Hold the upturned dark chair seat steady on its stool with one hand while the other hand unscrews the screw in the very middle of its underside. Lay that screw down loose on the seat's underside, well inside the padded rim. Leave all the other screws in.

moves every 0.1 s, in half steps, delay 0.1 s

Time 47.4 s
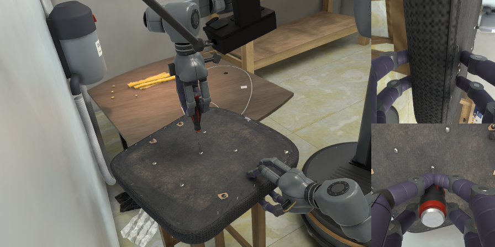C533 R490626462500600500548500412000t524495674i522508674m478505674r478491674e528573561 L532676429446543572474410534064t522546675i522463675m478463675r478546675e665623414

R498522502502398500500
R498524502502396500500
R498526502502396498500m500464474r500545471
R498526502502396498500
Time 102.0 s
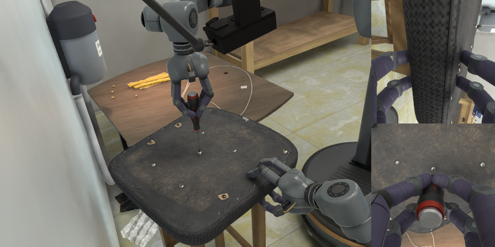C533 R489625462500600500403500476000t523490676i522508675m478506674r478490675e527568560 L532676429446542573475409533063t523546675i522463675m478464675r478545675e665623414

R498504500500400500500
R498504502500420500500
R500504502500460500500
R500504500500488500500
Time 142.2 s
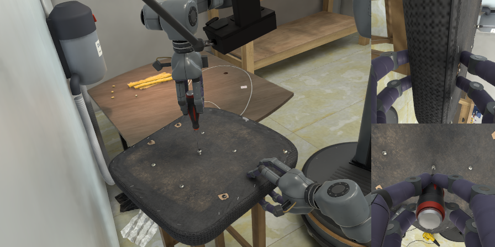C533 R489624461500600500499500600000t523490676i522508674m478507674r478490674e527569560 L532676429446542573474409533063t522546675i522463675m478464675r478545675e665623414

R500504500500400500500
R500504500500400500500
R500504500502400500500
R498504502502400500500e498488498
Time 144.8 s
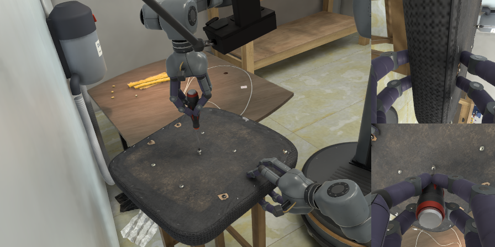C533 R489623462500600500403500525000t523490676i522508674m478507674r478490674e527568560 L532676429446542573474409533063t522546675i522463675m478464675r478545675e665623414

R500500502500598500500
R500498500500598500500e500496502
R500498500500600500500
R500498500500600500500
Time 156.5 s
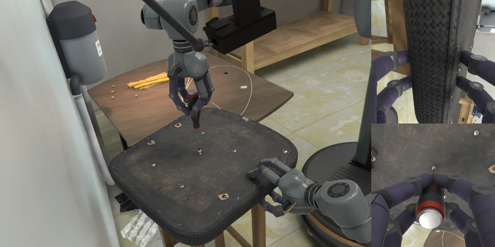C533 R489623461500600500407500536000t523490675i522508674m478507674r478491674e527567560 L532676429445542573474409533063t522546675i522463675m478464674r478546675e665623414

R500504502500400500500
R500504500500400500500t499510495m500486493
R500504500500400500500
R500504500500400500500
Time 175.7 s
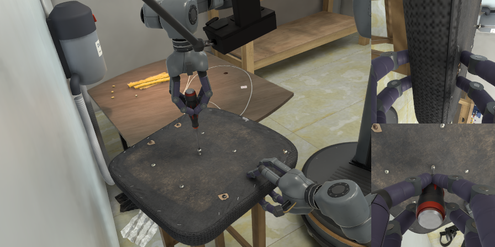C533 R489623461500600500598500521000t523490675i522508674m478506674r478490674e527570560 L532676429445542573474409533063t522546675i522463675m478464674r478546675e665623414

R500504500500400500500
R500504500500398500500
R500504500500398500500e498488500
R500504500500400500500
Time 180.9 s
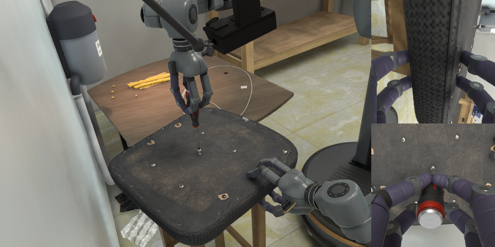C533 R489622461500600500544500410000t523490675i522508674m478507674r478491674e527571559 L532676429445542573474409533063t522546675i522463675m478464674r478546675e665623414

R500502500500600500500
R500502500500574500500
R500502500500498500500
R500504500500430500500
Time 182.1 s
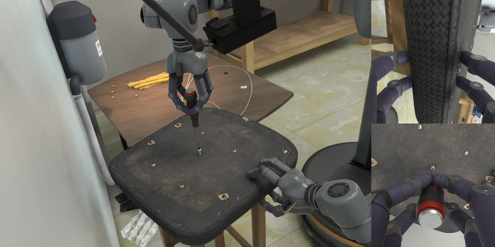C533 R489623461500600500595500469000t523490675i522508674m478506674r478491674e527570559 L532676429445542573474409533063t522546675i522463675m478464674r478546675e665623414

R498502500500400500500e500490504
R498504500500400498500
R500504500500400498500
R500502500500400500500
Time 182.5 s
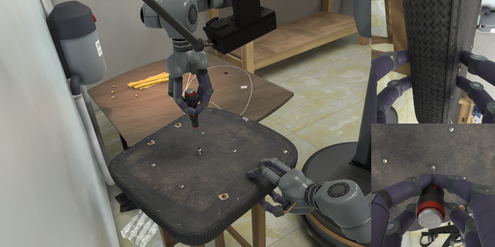C533 R489622462500600500590500543000t523490675i522508674m478506674r478491674e527569559 L532676429445542573474409533063t522546675i522463675m478464674r478546675e665623414

R500502500498400500500
R500504500498400500500
R500504500500400500500
R500502500500426500500
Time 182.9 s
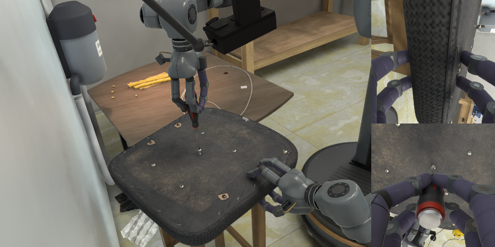C533 R489622461500600500536500593000t523490675i522508674m478506674r478491674e527568560 L532676429445542573474409533063t522546675i522463675m478464674r478546675e665623414

R500504500500468500500
hold
hold
R500504502500460500500
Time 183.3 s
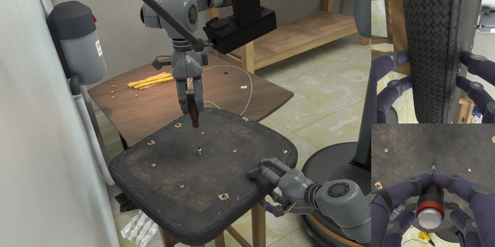C533 R489622461500600500503500600000t523490675i522508674m478506674r478491674e527568560 L532676429445542573474409533063t522546675i522463675m478464674r478546675e665623414

R500504502500416500500
R500504500502402500500
R500504500502402500500
R500504500500400498500
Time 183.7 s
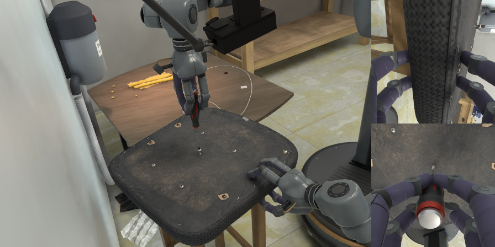C533 R489622461500600500455500589000t523490675i522508674m478506674r478491674e527568560 L532676429445542573474409533063t522546675i522463675m478464674r478546675e665623414

R498504502500400498500
R498504502500400500500
R500504500500400500500
R500504500500400500500
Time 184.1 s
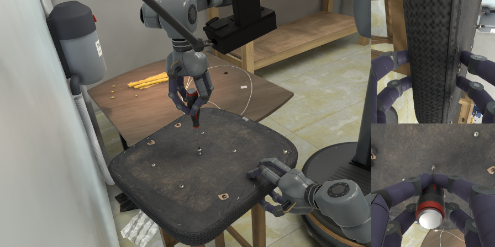C533 R489622461500600500406500534000t523490675i522508674m478507674r478491674e527567560 L532676429445542573474409533063t522546675i522463675m478464674r478546675e665623414

R498504500500402500500
R498504502500402500500e500490504
R498504500500400500500
R500504500500402500500
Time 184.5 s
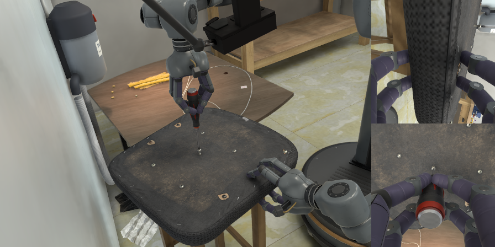C533 R489622461500600500408500460000t523490675i522508674m478506674r478491674e527566560 L532676429445542573474409533063t522546675i522463675m478464674r478546675e665623414

R500504500500434500500
hold
R498504500500496500500
hold
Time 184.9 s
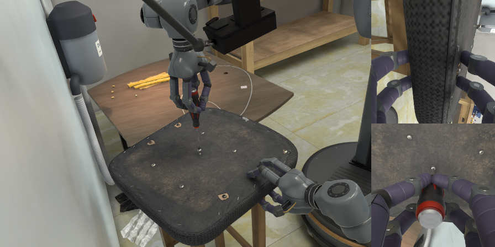C533 R489622461500600500438500422000t523490675i522508674m478506674r478491674e527566560 L532676429445542573474409533063t522546675i522463675m478464674r478546675e665623414

hold
R500500500
R500498500500508500500
R498498500500544500500
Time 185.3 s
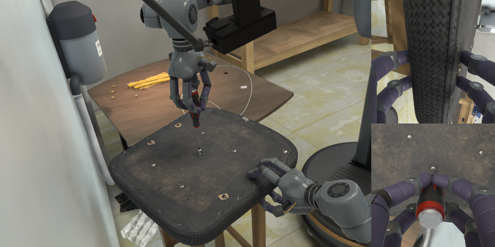C533 R489622461500600500437500422000t523490675i522508674m478507674r478491674e527566560 L532676429445542573474409533063t522546675i522463675m478464674r478546675e665623414

R498498500500582500500
R500498500500598500500
R500498500500600500500
R500498500500598500500
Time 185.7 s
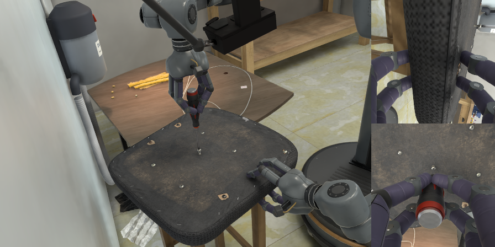C533 R489622461500600500404500471000t523490675i522508674m478507674r478491674e527566560 L532676429446542573474409533063t522546675i522463675m478464674r478546675e665623414

R500500500500598500500
R502500500500600502500
R502500500500600502500
R500498500500600500500
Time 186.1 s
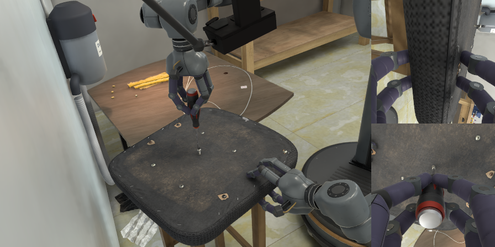C533 R489622461500600500410500545000t523490675i522508674m478507674r478491674e527567560 L532676429446542573474409533063t522546675i522463675m478464674r478546675e665623414

R498498502500600500500
R500498500500600500500
R502500500500598500500
R500500500500598500500e500494502
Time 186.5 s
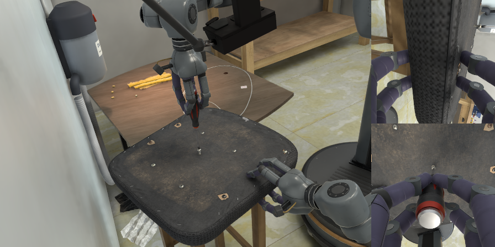C533 R489622461500600500466500594000t523490675i522508674m478507674r478491674e527568560 L532676429446542573474409533063t522546675i522463675m478464674r478546675e665623414

R500500500500600500500 Lt500468492m500543482r500451485
R500498500500600500500
R500500500500600500500
R500498500500600500500
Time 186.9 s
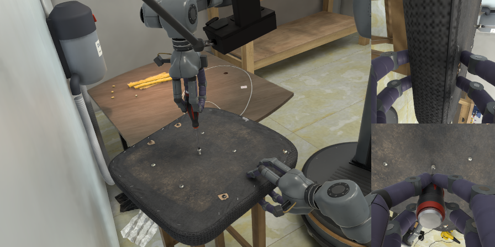C533 R489622461500600500540500592000t523490675i522508674m478507674r478491674e527568560 L532676429446542573475409533063t522546675i522463675m478464674r478546675e665623414

R500498500500600500500
R500500500500598500500
R500500500500598500500
R500500500500600500500
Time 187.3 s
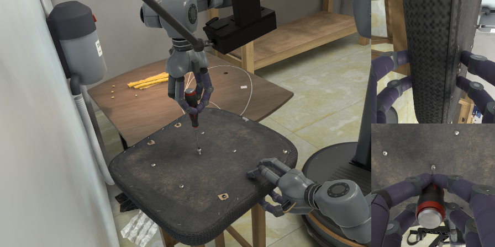C533 R489622462500600500592500539000t523490675i522508674m478507674r478491674e527569560 L532676429446542573475409533063t522546675i522463675m478464674r478546675e665623414

R500498500500600500500
R500498500500600500500
R500500500500600500500
R502500500500600498500
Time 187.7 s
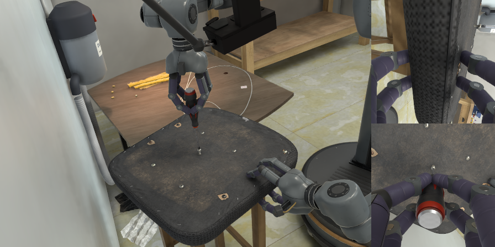C533 R489622462500600500594500465000t523490675i522508674m478507674r478491674e527570559 L532676429446542573475409533063t522546675i522463675m478464675r478546675e665623414

R502498500500598498500
R500498500500598500500
R500500500500600500500
R500500500500600500500
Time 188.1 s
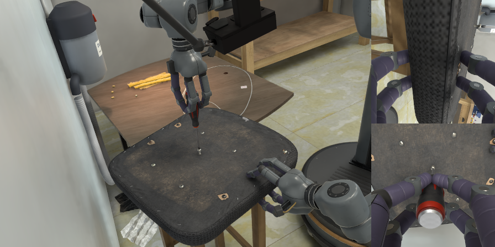C533 R489622462500600500544500410000t523490675i522508674m478507674r478491674e527571559 L532676429446542573475409533063t522546675i522463675m478464675r478546675e665623414

R500502500500600500500e500500500
R500502500500574500500
R500502500500498500500
R500504500500430500500
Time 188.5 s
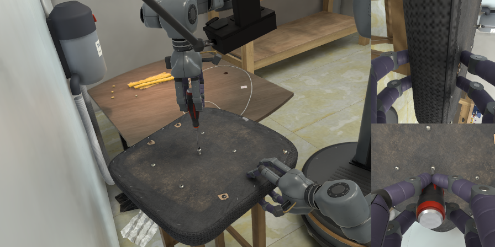C533 R489622461500600500488500401000t523490675i522508674m478507674r478491674e527571559 L532676429446542573475409533063t522546675i522463675m478464675r478546675e665623414

R500504500500404500500
R500504500500400500500
R500504500500400500500
R500504502500400500500
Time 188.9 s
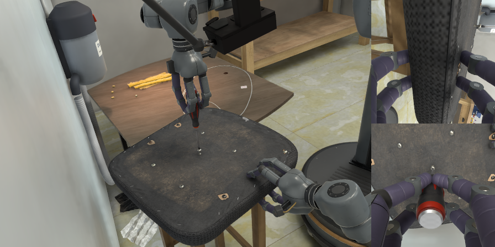C533 R489622461500600500555500416000t523490675i522508674m478507674r478491674e527571559 L532676429446542573475409533063t522546675i522463675m478464675r478546675e665623414

R498504502500398500500
R498504500500398500500
R500504500500400500500
R500504500500400500500
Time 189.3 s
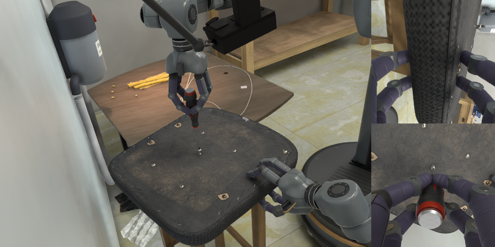C533 R489622461500600500597500477000t523490675i522508674m478507674r478491674e527570559 L532676429446542573475409533063t522546675i522463675m478464675r478546675e665623414

R500504500500398500500
R500504500500398500500
R500504500500400500500
R500504500500400498500e498490498
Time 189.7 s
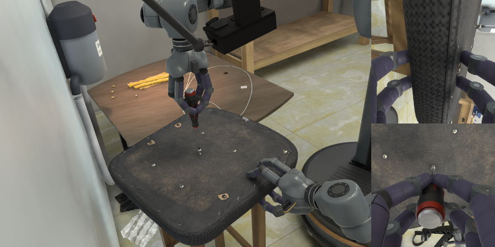C533 R489622461500600500586500551000t523490675i522508674m478507674r478491674e527569560 L532676429446542573475409533063t522546675i522463675m478464675r478546675e665623414

R500504500500400498500
R498504500500400500500
R500504500500400500500i501485493
R500504500500426500500
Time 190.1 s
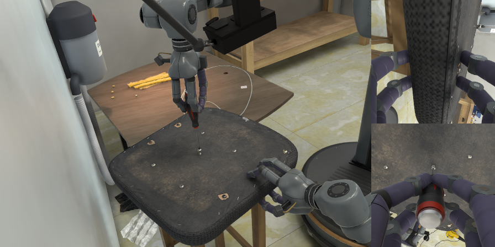C533 R489622461500600500528500596000t523490675i522508674m478507674r478491674e527568559 L532676429446542573475409533063t522546675i522463675m478464675r478546675e665623414

R500504500500466500500
hold
hold
R500504502
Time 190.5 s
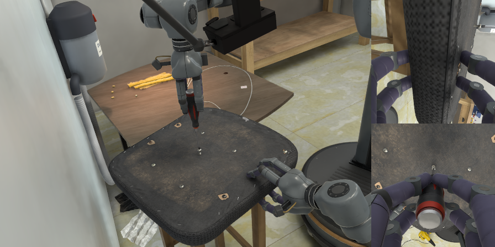C533 R489622461500600500504500600000t523490675i522508674m478507674r478491674e527568559 L532676429446542573475409533063t522546675i522463675m478464675r478546675e665623414

hold
R500502500t498510496i501484492m501484492r501519491
R500498500i501483491m501483491r501520490
R500490500t498511495i501482491m501483491r501520490
R500482502500502500500i501482491m501483491r501520490
R500478504498506498500
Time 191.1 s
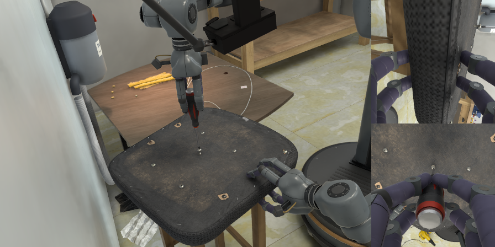C533 R489621461500600500504500600000t523490676i522507674m478506674r478491674e527568560 L532676429446542573475409533063t522546675i522463675m478464674r478546675e665623414

R497484508495516493500
R493492513493524491500
R492498519493530489500
R494500520493532487500
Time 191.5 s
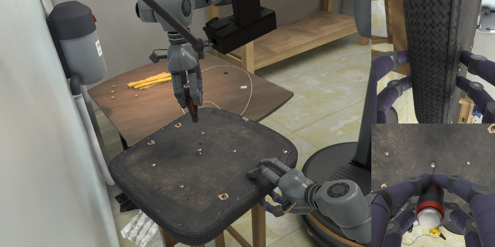C533 R488619464505600496518503598000t523490675i522507674m478506674r478491674e527567562 L532676429446542573475409533063t522546675i522463675m478464674r478546675e665623414

R494502520493532485500
R492504519493534485500
R492504519493534485500
R494504520495532486500
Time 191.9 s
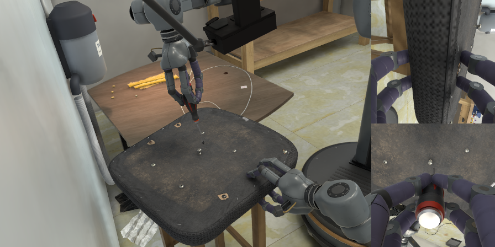C533 R487619468513598489543505590000t523490675i522507674m478506674r478491674e528569567 L532676429446542573475409533063t522546675i522463675m478464674r478546675e665623414

R494504520495532484500
R494506520497532484500
R494506518498532482500
R494508518498530482500
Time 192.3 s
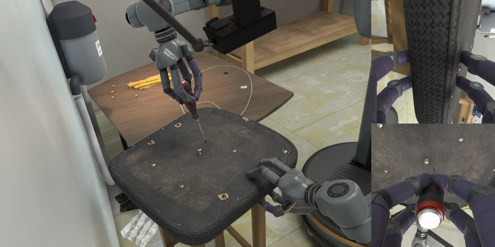C533 R486620471521596481564501577000t523490675i522507674m478506674r478491674e529570571 L532676429446542573475409533063t522546675i522463675m478464675r478546675e665623414

R494512518497526486500
R497516514499522488500
R497524508501514492500
R498532502
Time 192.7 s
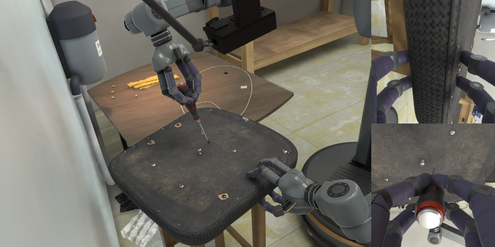C533 R485623475528593476577494564000t523490675i522507674m478506674r478491674e531572575 L532676429446542573475409533063t522546675i522463675m478464675r478546675e665623414

R500532500
R500526502500500500500t499509496i500486493m500486493r500516492
R485526513506500501500t500503499i500494498m500495498r500506498
R467528527512502499500t500499500i500501500m500501500r500499500
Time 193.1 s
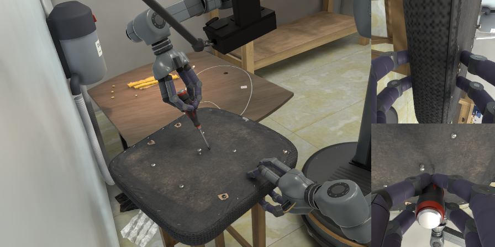C533 R485630475528593476577493563000t523490676i522508674m478506673r478491674e531573575 L532676429446542573475409533063t522546675i522463675m478464675r478546675e665623414

R459538534518500498500t500498499i500502499m500502500r500498500
R457548536522498498500t499500499i500498498m500500501r500501500
R459554533524496500500t499501500i500499499m500501501r500499501
R463560529526494500500t499499499i500501498m500503500r500495501
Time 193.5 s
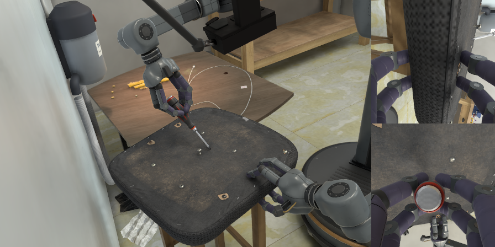C533 R476637482531594487577483562010t524484677i522513676m478510674r478489673e529574569 L532676429446542573475409533063t522546675i522463675m478464675r478546675e665623414

R467568527526490500500t498495498i500507498m500510501r500488502
R472572522526488502500t498502497i500502498m500508504r500491502
R479566514524486504500t498501497i500504498m500517506r500487502
R483554509520486504500t498499498i500503498m500513503r500494501
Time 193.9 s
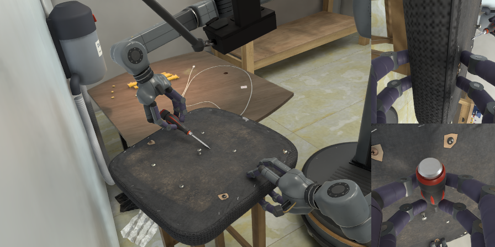C533 R470651488534594504572471563027t523477676i522523676m478519675r478479676e528577555 L532676429446542573474409533063t522546675i522463675m478464674r478546675e665623414

R489546507514486503500t499499498i500503498m500511501r500498500
R494538503508488501500m500501500
R496522504t501503499i500496499m500491497r500506498
R498506500t501507499i500488498m500483495r500513496
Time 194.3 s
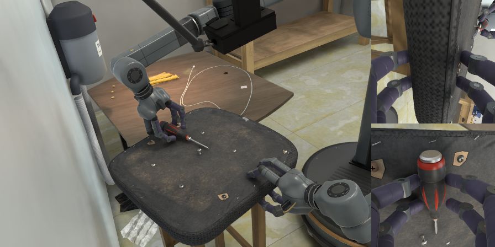C533 R468661490533593515566466567031t521476674i522527675m478528677r478475676e529579543 L532676429446542573475409533063t522546675i522463675m478464674r478546675e665623414

Rt501509498i500482495m500480493r500517494
R500502502500500500500t500511497i500480494m500484494r500516494
Rt500509497i500484495m500487496r500513495
Rt500503499i500495499m500496499r500505499
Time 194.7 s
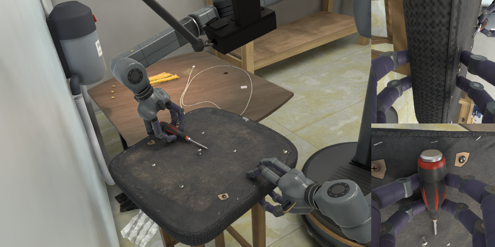C533 R467661490533593515566466567027t522477674i522524675m478520674r478480675e529579543 L532676429446542573475409533063t522546675i522463675m478464674r478546675e665623414

Rt500499500i500501500m500501500r500499500
Rt500498500i500502500m500502500r500498500
Rt500496500i500503500m500503500r500496500
Rt500495500i500504499m500504500r500495500
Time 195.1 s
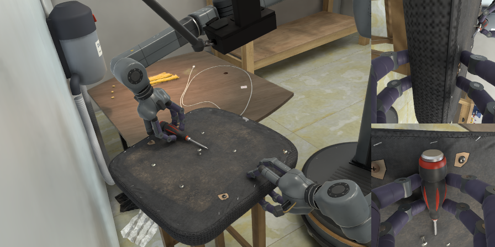C533 R467661490533593515566466567031t522477674i522527675m478523675r478478675e529579543 L532676429446542573475409533063t522546675i522463675m478464674r478546675e665623414

Rt500491502i500506500m500509501r500491501
Rt500489502i500506500
Rt500488503i500502501r500494501
Rt500487503
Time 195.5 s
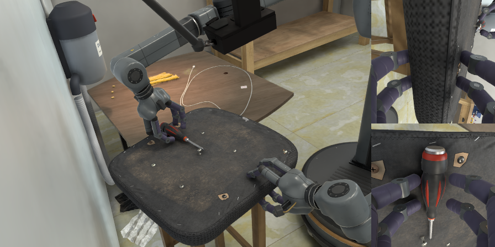C533 R467660490533593515566466567041t522473674i522533675m478531676r478470676e529579543 L532676429445542573475409533063t522546675i522463675m478464675r478545675e665623414

Rt501488503
R502508502492496505500t501487503m500501500
R504508504481492514500t501487503
R505508508476492518500
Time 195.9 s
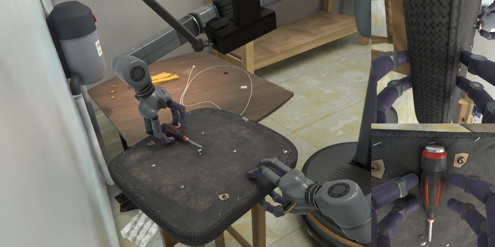C533 R468660490528595512566472570044t523469675i522532676m478532676r478468676e529579547 L532676429445542573474409533063t522546675i522463675m478464675r478546675e665623414

R505510508474496522500t500488502
R506510505470498523500
R506508505470500521500t499494501
R506502505470500521500t499499500
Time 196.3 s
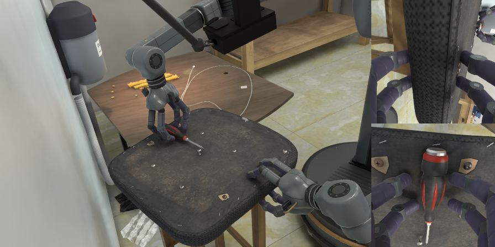C533 R468662491511599493566498575055t523458677i522532676m478532676r478468676e531578570 L532676429445542573474409533063t522546675i522463675m478464675r478546675e665623414

R506496505470500523500t500507499
R506496505470500525500t500509499
R506496505470500523500t500508499
R504498502474500520500
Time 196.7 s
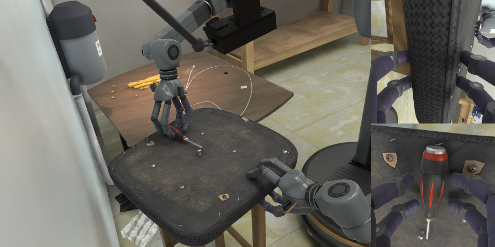C533 R469660491492596472564526572048t522465676i522532676m478533676r478468676e537575589 L532676429445542573474409533063t522546675i522463675m478464675r478545675e665623414

R502500500
R500500498494498501500i500501501
hold
R500502500i500502501
